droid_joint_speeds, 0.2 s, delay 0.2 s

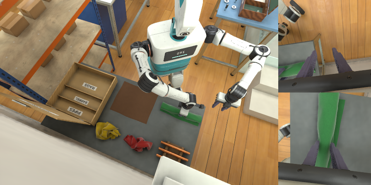R joints 114 7 -129 96 -64 54 19, 428 -29 840, -1 1 -100, 79 -61 -2, 34. L joints 97 43 -96 98 -85 88 -163, 478 204 908, 0 0 -100, 61 79 0, 50. Torso joints 325. Base. Camera 691 -392 1983, -40 9 -91, 26 97 -2

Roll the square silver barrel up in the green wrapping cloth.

[-0.37, 0.27, 0.28, -0.46, 0.46, 0.37, -0.70, 0.81, 0.00, 0.00, 0.00, 0.00, 0.00, 0.00, -0.01, 0.61, 0.000, 0.000, 0.000, 0.00]
